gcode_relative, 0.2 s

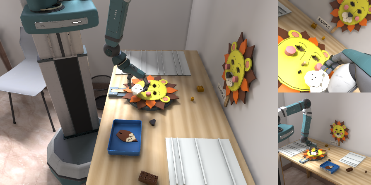R 265 337 80, 0 1 -100, 56 83 1, 57, tips 14 9 125, 24 80 125, 6 82 125. Base. Camera 1037 86 695, -74 25 -62, 32 95 0

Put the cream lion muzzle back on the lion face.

G91 G1 X-21.6 Y22.0 Z-0.3 A-0.1 B-0.3 C4.2 S42.6
